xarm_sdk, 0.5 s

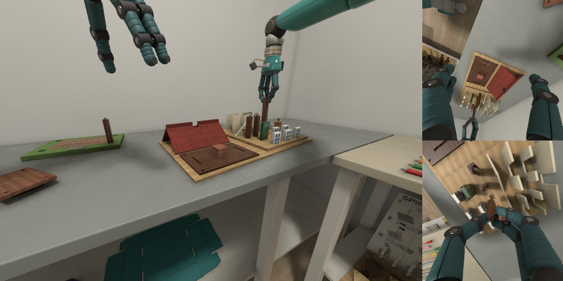R 408 -647 169, 0 0 -100, 80 -61 1, 5, tips 0 -14 146, 12 13 148, -12 4 145. L 441 -160 238, 5 -25 -97, 99 17 0, 126, tips 0 75 145, 12 -74 147, -12 -74 147. Base. Head -46 18. Camera 159 -67 183, 66 -68 -31, -72 -70 0
right.set_servo_cartesian([408.4, -647.3, 169.3, 179.7, 0.0, 52.7])
right.set_gripper_position(33)
right.move_thumb(0.0, -13.5, 145.8)
right.move_index(11.5, 12.6, 147.7)
right.move_middle(-11.5, 4.4, 145.3)
left.set_servo_cartesian([440.7, -159.9, 238.3, 179.8, 14.7, 99.5])
left.set_gripper_position(850)
left.move_thumb(0.0, 75.1, 145.4)
left.move_index(11.5, -74.0, 146.6)
left.move_middle(-11.5, -74.0, 146.6)
base.move(0.0, 0.0, 0.0)
head.move(-45.8, 18.0)

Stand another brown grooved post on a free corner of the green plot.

right.set_servo_cartesian([441.5, -593.6, 226.9, 179.5, -0.2, 42.5])
right.set_gripper_position(0)
right.move_thumb(0.0, -9.2, 143.4)
right.move_index(11.5, 4.7, 145.1)
right.move_middle(-11.5, 4.1, 145.2)
left.set_servo_cartesian([440.8, -159.7, 238.5, 179.8, 14.7, 99.5])
base.move(0.2, 0.2, 0.0)
